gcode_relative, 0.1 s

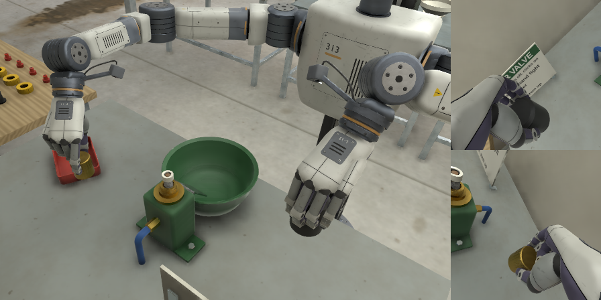R 664 -362 965, 0 1 -100, 78 63 0, 17, tips 15 30 123, 14 81 124, 6 45 63, -10 43 56, -22 42 51. L 567 114 1073, 0 0 -100, -99 17 0, 47, tips 14 -13 124, 21 -75 125, 4 -76 125, -12 -68 121, -28 -70 110. Base. Camera 962 214 1508, -63 -42 -65, -59 81 5

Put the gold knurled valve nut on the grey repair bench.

T1 G91 G1 X0.8 Y-1.8 Z-16.7 A-0.2 B0.0 C-4.2 S2.2
T2 G91 G1 X0.0 Y0.0 Z0.0 A0.0 B0.0 C0.0 S32.1
